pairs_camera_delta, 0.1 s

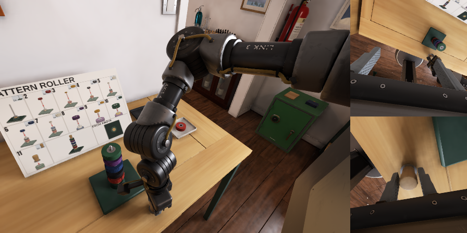R -65 278 536, -11 78 62, -49 -58 65, 38. L -330 -87 164, -11 78 62, 64 -42 64, 110. Camera 582, 11 -78 -62

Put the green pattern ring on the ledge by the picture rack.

R: position x=+1 y=-11 z=-9 rotation rx=+0.1 ry=+0.1 rz=+0.0 grip=+31 | L: position x=+0 y=+0 z=+0
